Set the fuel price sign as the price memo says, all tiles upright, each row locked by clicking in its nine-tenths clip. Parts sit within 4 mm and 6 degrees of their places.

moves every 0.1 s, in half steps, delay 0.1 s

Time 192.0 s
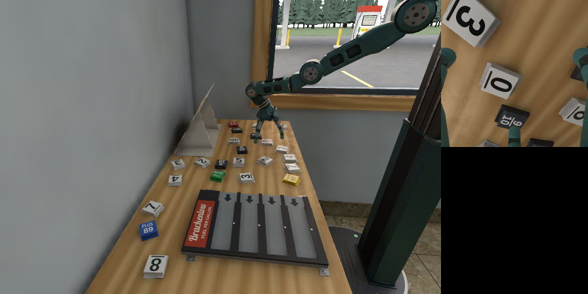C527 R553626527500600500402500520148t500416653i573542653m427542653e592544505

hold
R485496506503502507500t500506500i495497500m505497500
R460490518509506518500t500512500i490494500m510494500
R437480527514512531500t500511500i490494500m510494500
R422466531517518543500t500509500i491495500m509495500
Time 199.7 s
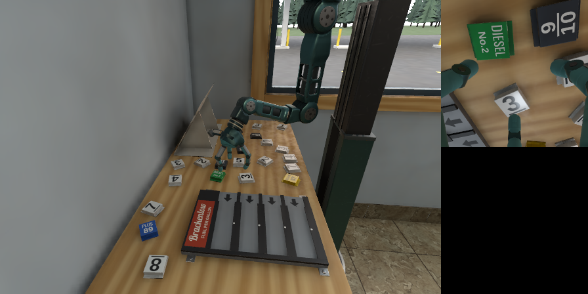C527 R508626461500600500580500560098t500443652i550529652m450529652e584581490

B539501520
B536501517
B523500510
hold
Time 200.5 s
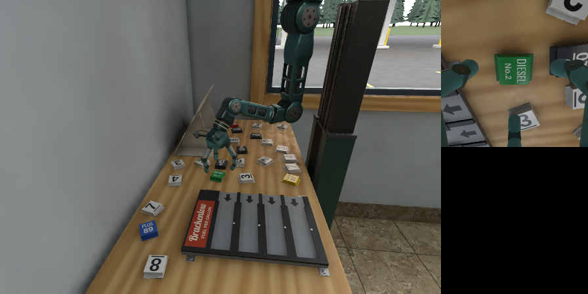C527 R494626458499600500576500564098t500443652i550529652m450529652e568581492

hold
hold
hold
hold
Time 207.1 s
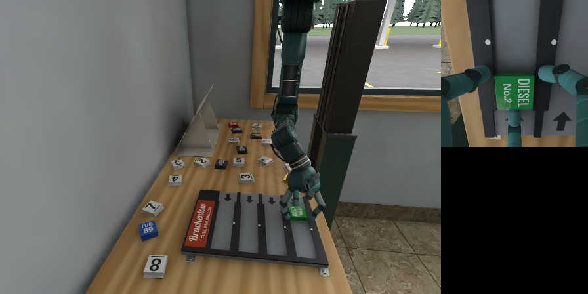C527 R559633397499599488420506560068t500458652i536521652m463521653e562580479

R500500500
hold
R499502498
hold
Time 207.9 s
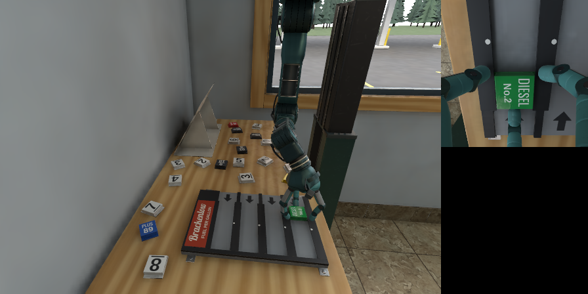C527 R559633397499599488420506560068t500458652i536521652m464521653e562580479

R504460526502506499500t500489500i510506500m490506500
R509462558504512499500t500486500i512507500m488507500
R514476588506518498500m491505500
R517490604506522498500i505503500
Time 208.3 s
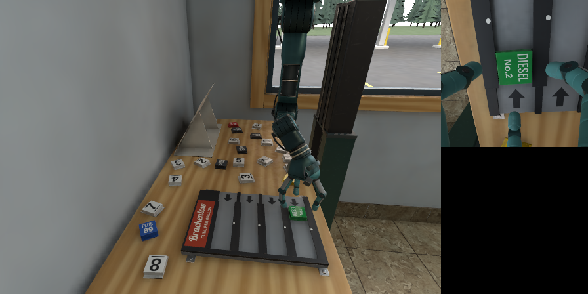C527 R561626409499600491426505567094t500444652i548527653m452527653e565581489

R518500605508524498500
R517504604508522498500
R519504603508522498500
R517508604508522498500
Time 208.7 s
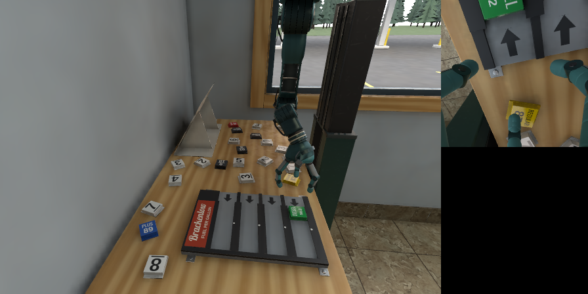C527 R565626433499600496439503579097t500443652i549529653m451528653e572578512

R517512597508522498500
R513518576506518500500
R509524550504510501500
R503518524
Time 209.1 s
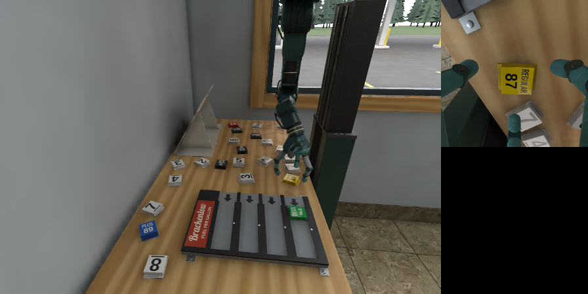C527 R567629449500600499449500586098t500443652i549529653m451528653e576573526

hold
R499500498500500500500
R499500498
R500502500t500504500i498499500m502499500
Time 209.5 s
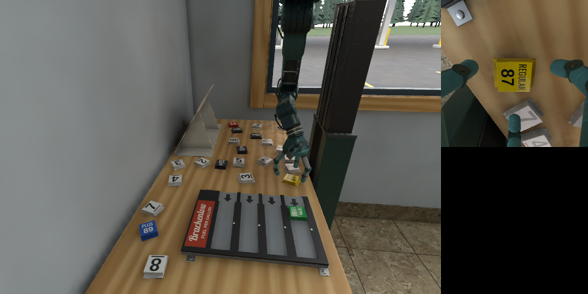C527 R568631450500600500450500586098t500443652i549529653m451528653e576571529

R500518500500502500500t500509500i493496500m507496500
R502532499t500512500i490494500m510494500
R502530499t500512500i490494500m510494500
R500518500t500511500i490494500m510494500
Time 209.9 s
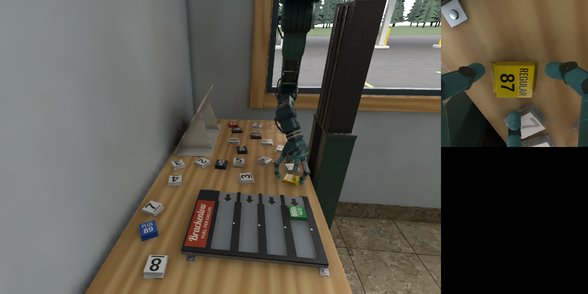C527 R568635451500600500450500587080t500453652i542524653m458524653e576571529

R500508500t500511500i490494500m511494500
Rt500512500i489494500m511494500
Rt500512500i489494500m511494500
Rt500501499i498499499m502499499
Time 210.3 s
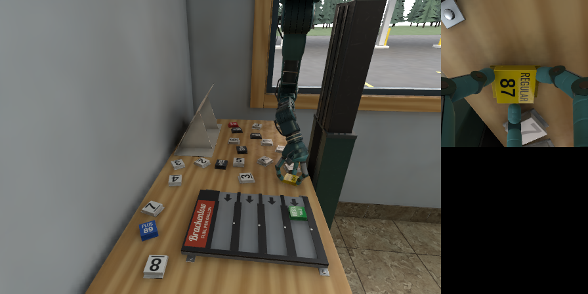C527 R568637450500600500450500587054t500465653i533519653m470517653e576571529

Rt500504498i492495497m504498498
Rt500509496i486492494m509495495
Rt500513496i483490494m512493495
R500500500
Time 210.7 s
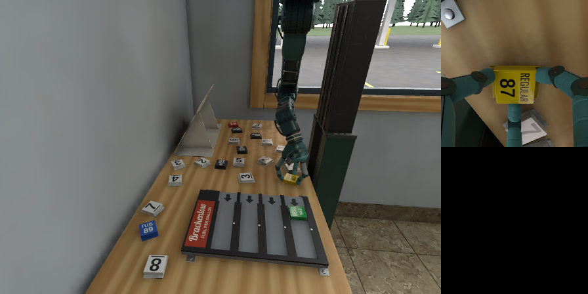C527 R568637450500600500450500587051t500465652i531518652m474515651e576571529

hold
hold
R501500502m509494497
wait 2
R500498500
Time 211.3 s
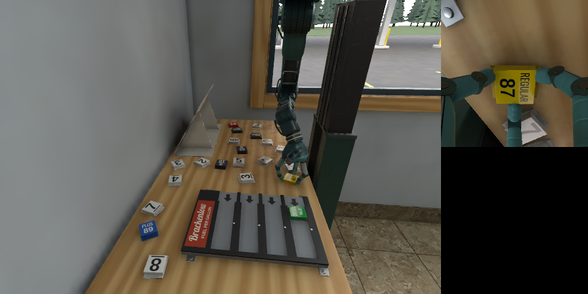C527 R568637451500600500450500587050t500465652i531518652m474515651e576571529

hold
hold
R491474497
R478450490500496500500
R449448476500490500500
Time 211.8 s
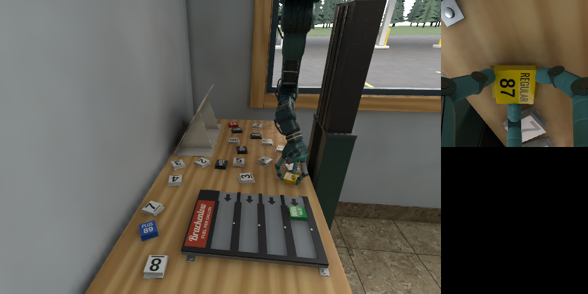C527 R567634451500600500450500587050t500465652i531518652m474515651e577571529

R418456464500486500500
R397474458500482500500
R390492456500480500500
R388500455500480500500
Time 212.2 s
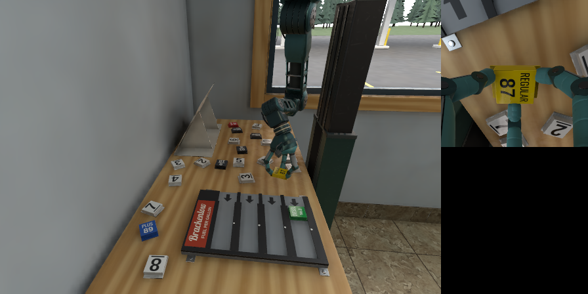C527 R548625443500600499440501580050t500465652i531518652m475515651e578579504

R388500457500480500500i485490495m507496498
R390498456501480502500t500513496i485489494m504497499
R392500456501480502500i485489494m503498499
R392504456501482502500i485489494
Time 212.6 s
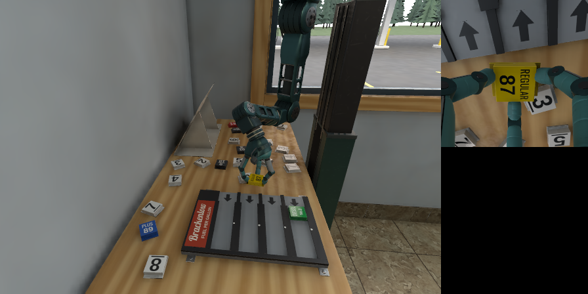C527 R524625433500600499428501570048t500465652i531518652m478513651e558580485

R397508458498482501500i486489494m504497498
R421520468498486501500i486489494m504497498
R450528482501492502500i486488495m503497499
R479520492501496502500i486488495m503497499
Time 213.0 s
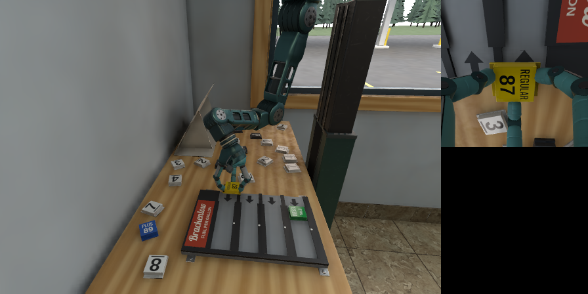C527 R504629425501600498421502561047t500465652i531518652m478513650e543576475

Ri486488495m503497499
Ri486487495m503497499
Ri487487495m503497499
R501502502i487487495m503497499
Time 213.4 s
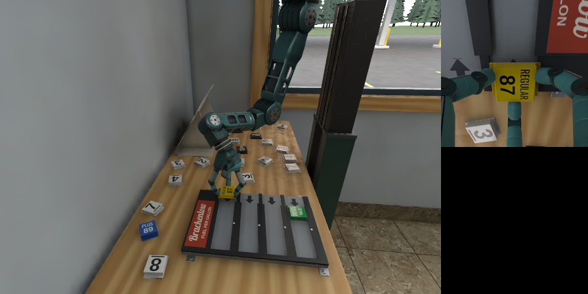C527 R503630424500600498420501560048t500465652i531518652m477513651e542576474

R499510504498500501500i486487495m503497499
R502518508496502499500i486486495m503497499
R504518507i487486495m503497499
R505512503i487486494m502498499
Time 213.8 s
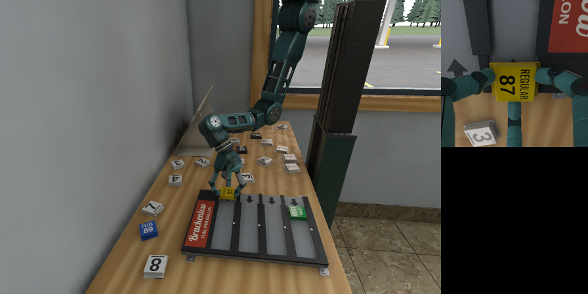C527 R503633425501600497420503561048t500465652i531518652m477513651e543576476

R504506501i487486494m502498499
R506502500i487486494m502498499
Ri487486494m502498499
Rt501514495i487486494m502498499
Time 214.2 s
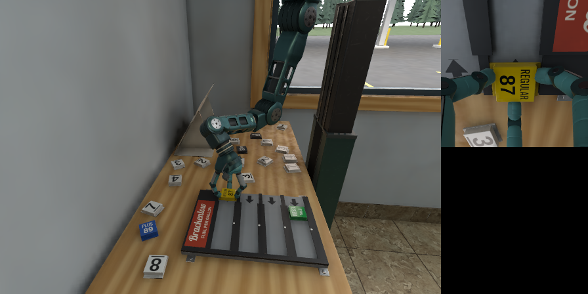C527 R504634425500600496421502561048t500466652i532518652m477513651e544577476

Rt501513495i487486494m501498499
Rt501512496i487486495m501498500
Rt500509497i489490496
R504500499t500503499i496496499m501499500
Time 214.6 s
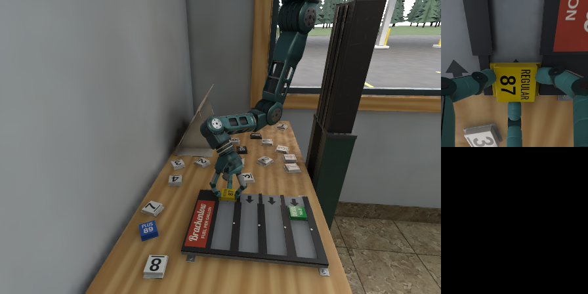C527 R504634425500600496421502561049t500466652i532519652m477513651e544577476

R501500498t500499500i501500500m500500499
R501500496t500499500m499501500
R500500494t500498500i501501500m498501500
R498500494t500498500i502501500m497502500
R498500492498500501500t500494500i504503500m493504500
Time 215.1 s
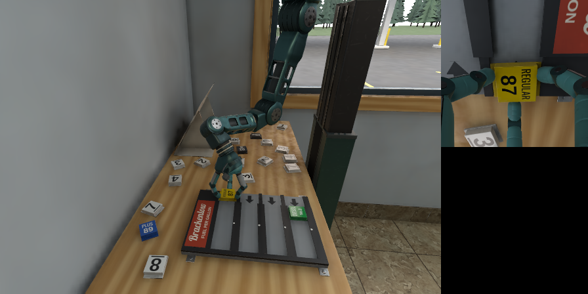C527 R504634424500600496421502561053t500463652i534520652m475514651e543576475

R495496476490498503500i506503500m490506501
R492492461484498503500m491505501
R492494446488500502500i501500500m494504501
R493498435i498499501
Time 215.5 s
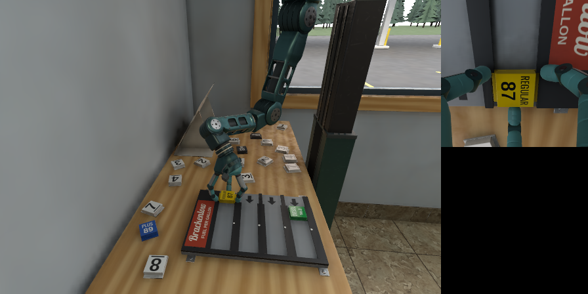C527 R503633418499599489420506560067t500458652i539522652m466520652e543576474

R491500436
R491500444
R496500468
Rt500499501
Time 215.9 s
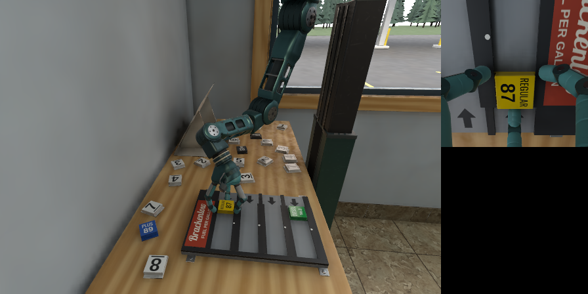C527 R501633405499599488420506560067t500458652i537521653m464521652e537572466

hold
hold
hold
hold
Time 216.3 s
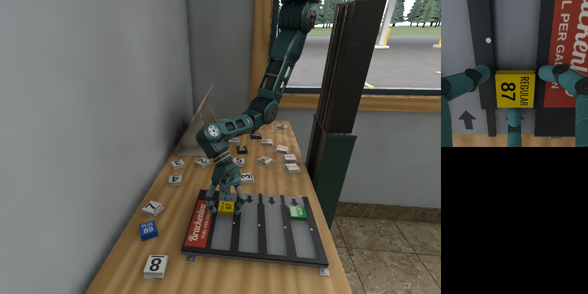C527 R501633405499599488420506560068t500457653i537521653m464521652e537572466

R500478513498502501500t500495500i504503500m495503501
R500456534496508501500t500490500i509505500m490506501
R503456570495516504500t500486499i512507499m487507500
R504470603495524504500t500490500
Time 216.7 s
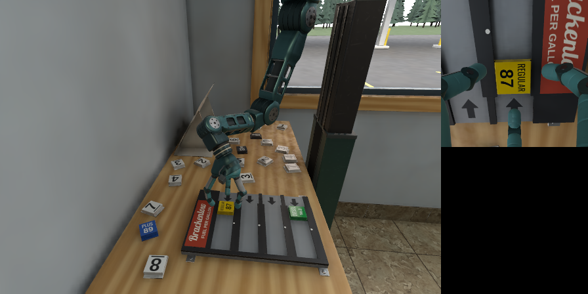C527 R501626412496599486424507565086t500448653i544525653m456526653e542575473

R505484620492528502500t500495500
R507492624493530504500
R506496622495530506500
R505498620495532506500
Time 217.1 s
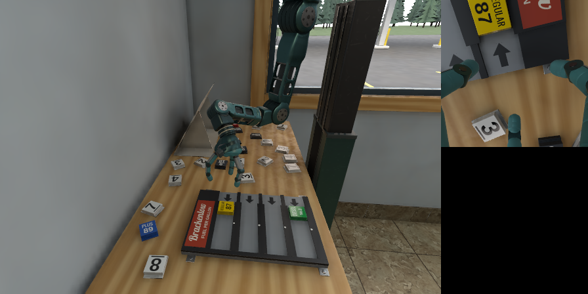C527 R502623436490598481438509578097t500443653i549528652m451528652e553580485

R505498620495534506500
R508498621498534507500
R508500623500536508500
R508500621500540508500
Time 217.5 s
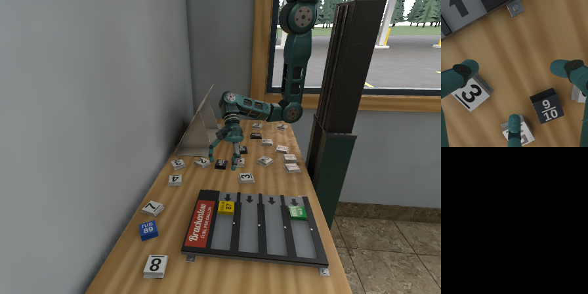C527 R503622465480596482462509592097t500443653i549528652m451528652e573581491

R510500620502542508500
R511502618504544507500
R513502617506546506500
R515502619507548504500
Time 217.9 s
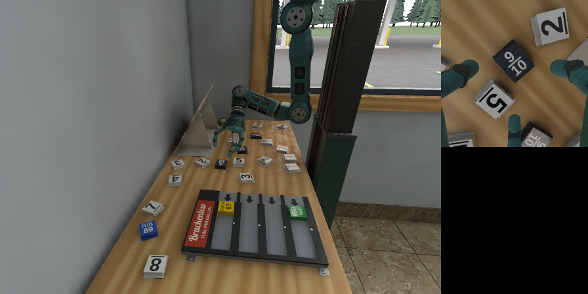C527 R505622491469595491493508599097t500443653i549528652m451528652e579580484

R517502618509548501500
R520502619509548501500
R522502619508548498500
R524504618506548494500
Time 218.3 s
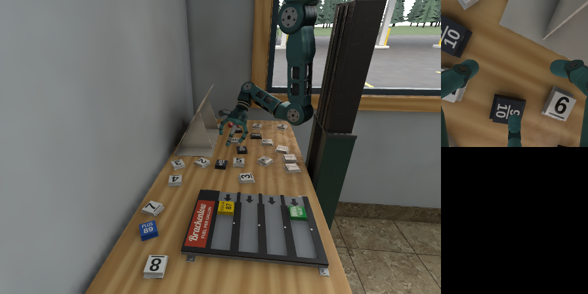C527 R509622518468595506528503596097t500443653i549528652m451528652e574580481

R524504618506546492500
R522506621501544489500
R520506619496542489500
R516506621496538487500
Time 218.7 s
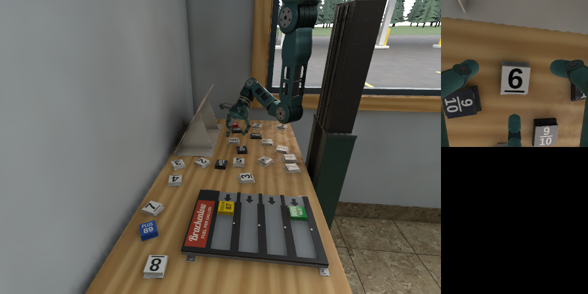C527 R514623540477596514555501584097t500443653i549528652m451528652e568581488

R512506622493532485500
R508506621490526486500
R504506622488518487500
R502506621488514487500
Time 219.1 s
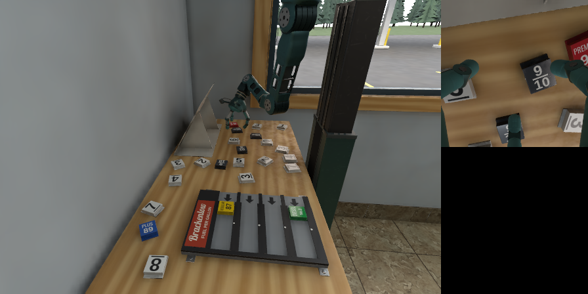C527 R516625567490599511572500569097t500443653i549528652m451528652e559579509

R499508613490510488500
R496510604491508492500
R497514585492508494500
R498524561493506496500
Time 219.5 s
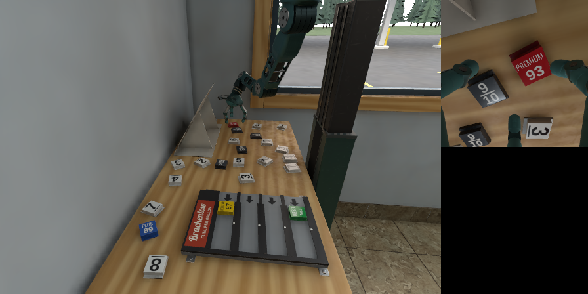C527 R516627591498600503577500563097t500443653i549528652m451528652e552567535

R499522536497504497500
R500510513
hold
hold
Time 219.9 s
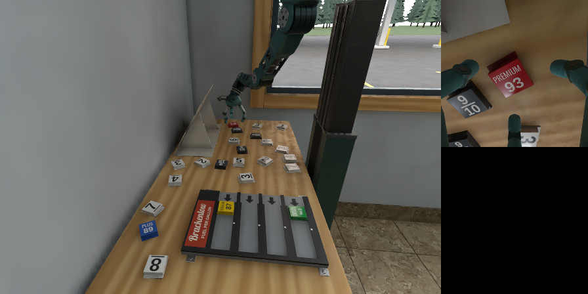C527 R516631598500600500579500561097t500443653i549528652m451528652e549558547

hold
hold
R499518498t500503499i497498500m503498500
R499534496t500509499i492495500m508495500
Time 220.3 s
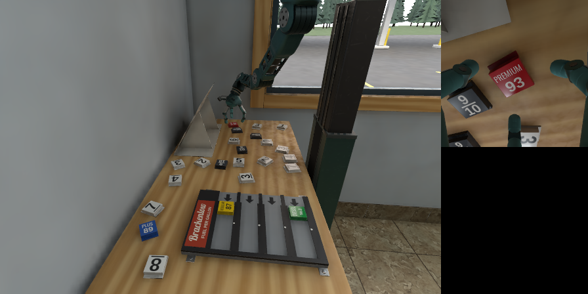C527 R516631598500600500579500561097t500443653i549528652m451528652e549558547

R499530498t500512500i489494500m511494500
R500518500t500512500i489494500m511494500
R500508500t500511500i490494500m510494500
Rt500511500i490494500m510494500
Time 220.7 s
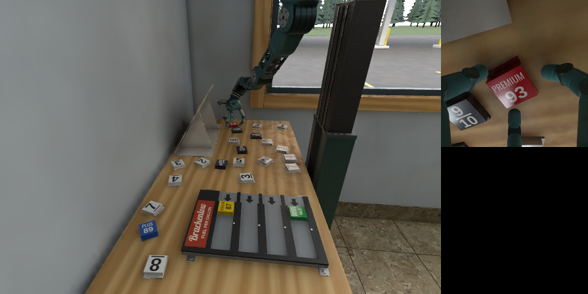C527 R516637598500600500579500561068t500458652i537521652m463521652e548556549

Rt500511500i490494500m510494500
Rt500511500i490494500m510494500
Rt500501500m501499500
Rt500504498i497498498m507496497
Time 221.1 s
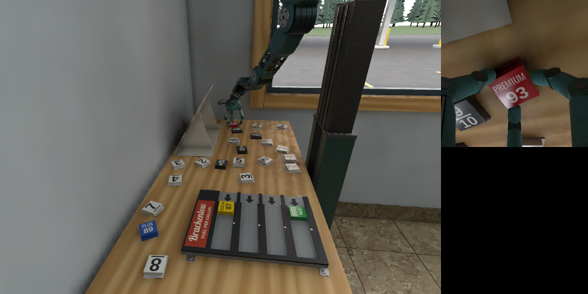C527 R516637598500600500579500561052t500465653i527515652m468518654e548556549

R502502499t500509496i493496496m514492494
Rt500514495i490494495m518490493
R500496500t500513496m516490494
R501476496505494503500
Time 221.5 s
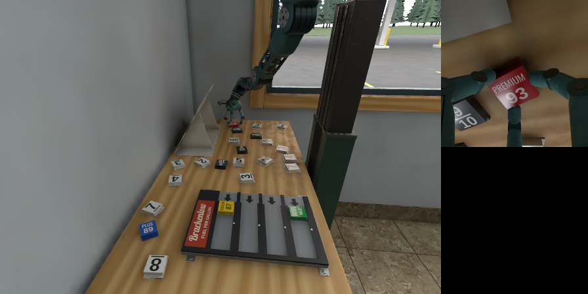C527 R516637598500600500579500561050t500465652i525515651m469518652e548556549

R501454491512488505500
R505450482521478508500
R506456473530470510500
R507460469536464510500
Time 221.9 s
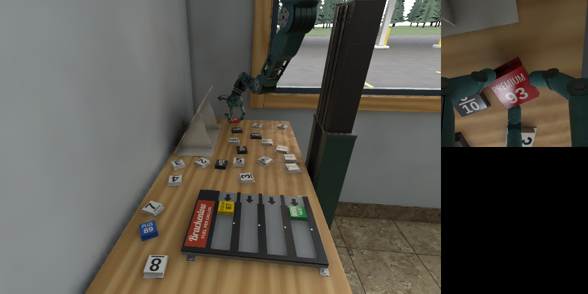C527 R517627595493599515569494572050t500465652i525515651m469518652e552567535

R506466467542456508500
R510476457553442503500
R514486450561430494500
R515492445559424480500
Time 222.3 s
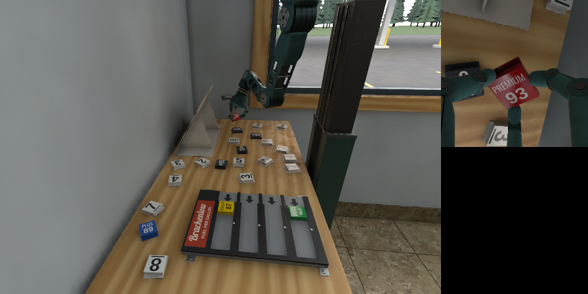C527 R519621587478586546534463586050t500465652i525515651m469518652e558578514

R515494447553422467500i491495497m516489494
R514496450543420457500m516489494
R511498453537420451500m516489494
R506500452532420446500m516489494
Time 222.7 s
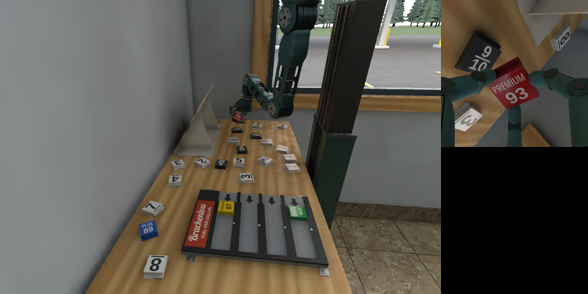C527 R522619576469575558468434568050t500465652i525514651m469518652e563581497

R503502449525420444500m515489494
R499502442518420442500m515489494
R493502435514418443500m515489494
R486504427509416447500m515489494
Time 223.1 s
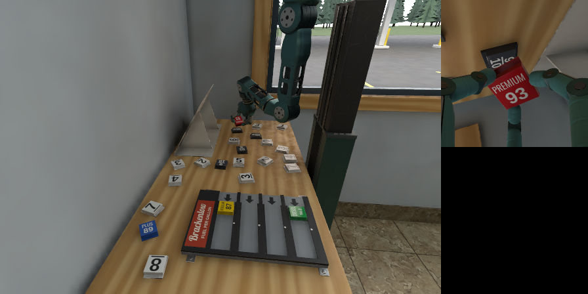C527 R521620563468581550414453520050t500465652i525514651m469518652e567581490

R482506420504418453500m515489494
R476504409500418458500i492495497m515489494
R473504399498418465500m515488494
R472506394496422472500m515488494
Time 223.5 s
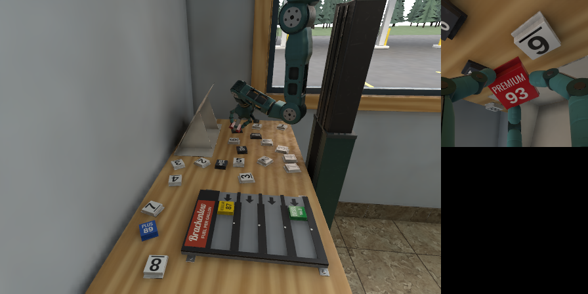C527 R516621542470590531409484461050t500465652i525515651m469518652e574580487

R470506390495426476500m515488494
R472506389497428482500m515488494
R476506386496432487500m515488494
R479504383497436490500m515488494
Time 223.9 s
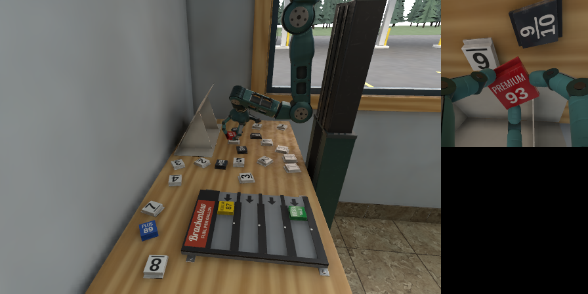C527 R511622520472595516437495423050t500465652i525515651m469518652e579580489

R483502382496438495500m515488494
R490500380496438499500m515488494
R498496379495442506500m515488494
R507488381495444512500m515488494
